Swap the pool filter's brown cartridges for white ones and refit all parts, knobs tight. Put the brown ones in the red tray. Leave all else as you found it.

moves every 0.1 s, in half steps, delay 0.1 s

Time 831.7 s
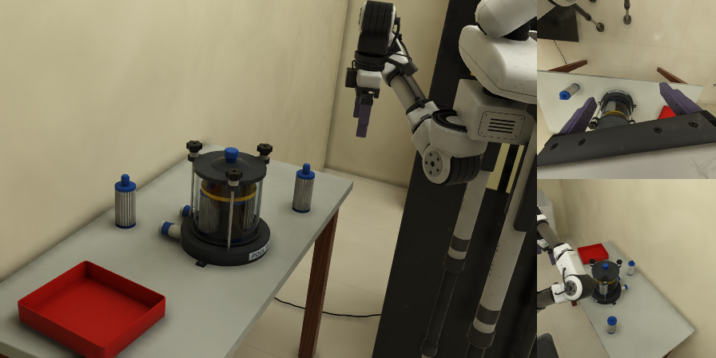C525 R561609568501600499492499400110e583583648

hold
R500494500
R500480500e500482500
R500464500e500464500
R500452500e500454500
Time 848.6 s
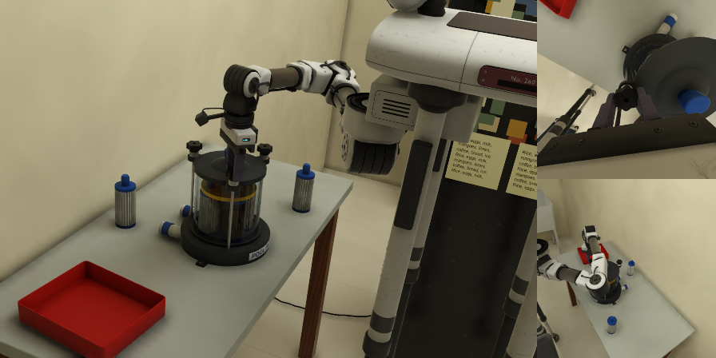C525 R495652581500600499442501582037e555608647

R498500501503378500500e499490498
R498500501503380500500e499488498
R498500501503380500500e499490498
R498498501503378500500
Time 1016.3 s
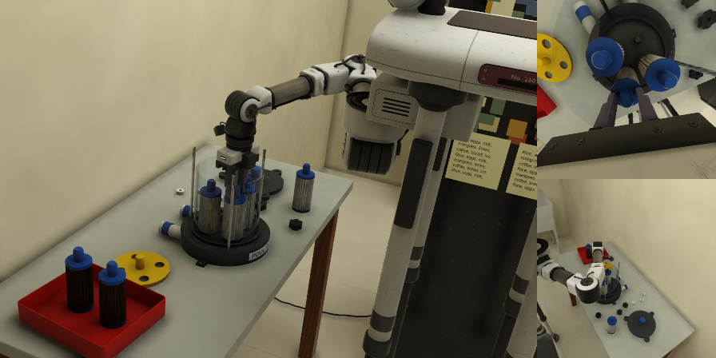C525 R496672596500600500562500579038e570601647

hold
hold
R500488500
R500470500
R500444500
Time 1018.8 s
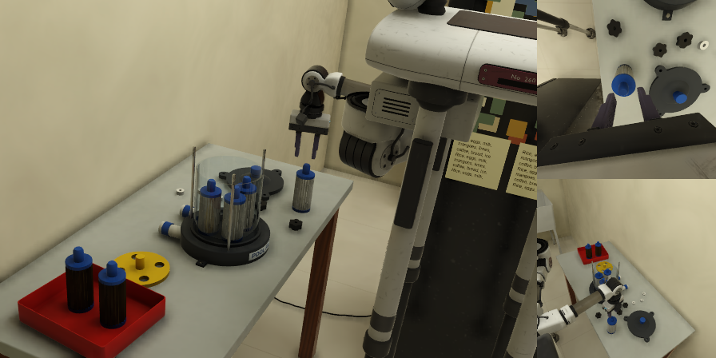C525 R544671661500600500401500514038e627619625

hold
hold
R507494503
R512492506
R511506505
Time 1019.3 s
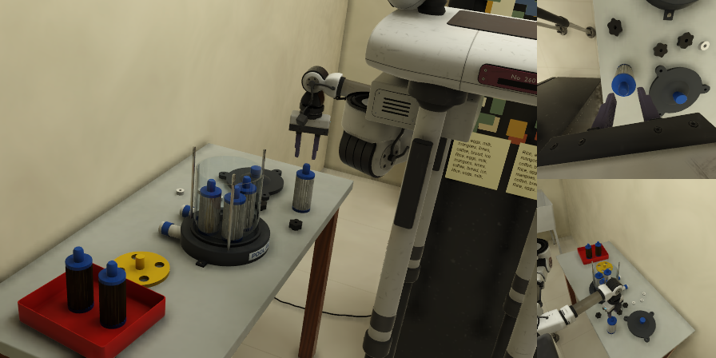C525 R545670661500600500401500514038e628619625

R504526502
R500548500
R501558502
R503546500
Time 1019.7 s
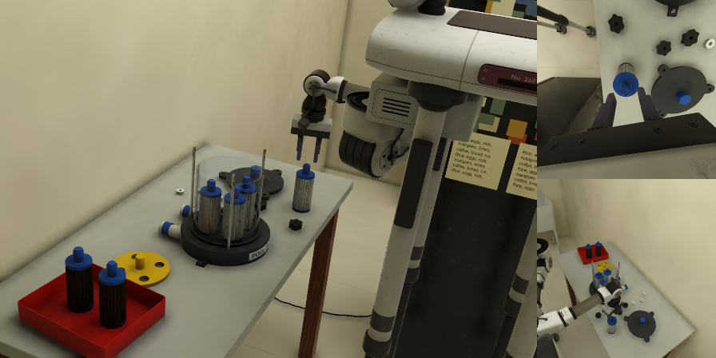C525 R546677661500600500401500514038e628622624

R500528500
R500512500
R500504500
hold
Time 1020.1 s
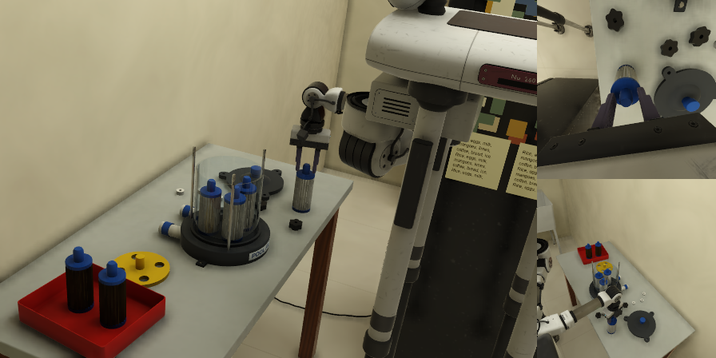C525 R546682662500600500401500514038e628624624

R500500500500500500462
hold
hold
hold
hold
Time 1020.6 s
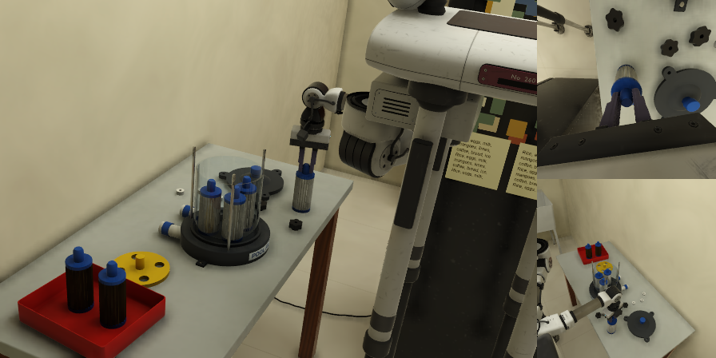C525 R546683662500600500401500514021e628624624

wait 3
R500484500
R500466500
R499438498e500476503
R499416498
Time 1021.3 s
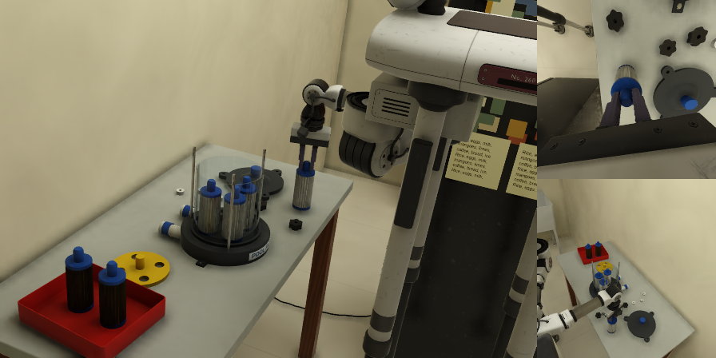C525 R546678662500600500401500515021e628621624

R500402500
R500398500
R499398498e493414497
R495398496e494412495
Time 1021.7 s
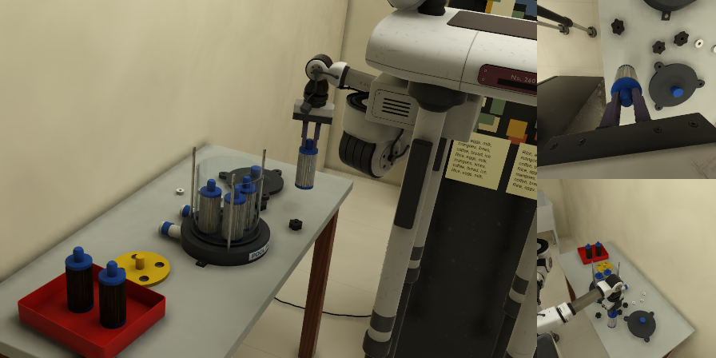C525 R546657661500600500401500514021e627608624

R481396487e483420500
R462398471e470408499
R435400453e455404505
R413400437e438422517
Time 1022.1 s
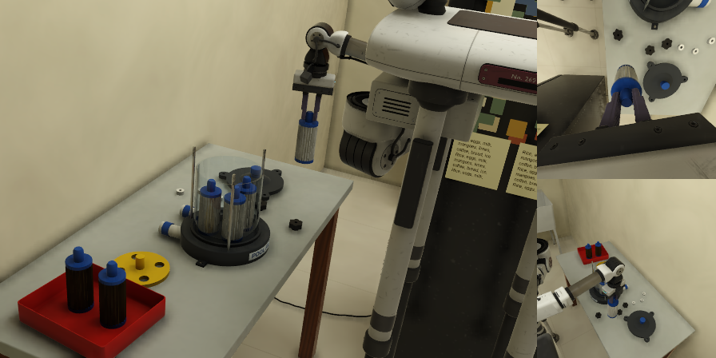C525 R541636658500600500401500515021e621589624

R400404426e423444530
R395414422e414458537
R394440421e405476543
R394466421e401490544
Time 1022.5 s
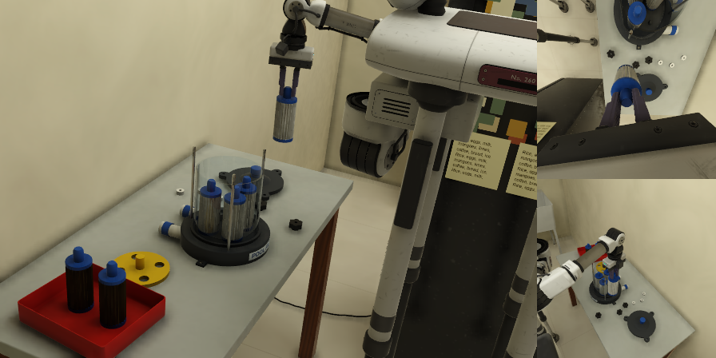C525 R520616642500600501401500514021e603580632

R395490422498500501500e395504543
R397504424e395504536
R406530430e403512530
R418548440
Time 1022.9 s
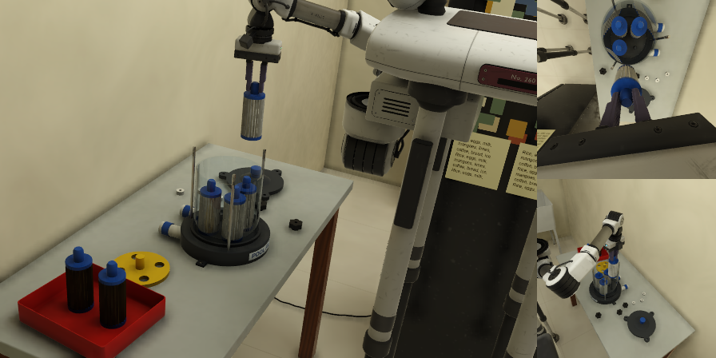C525 R498615626501600500401501515021e581580639

R441552459
R465542476
R487524489
hold
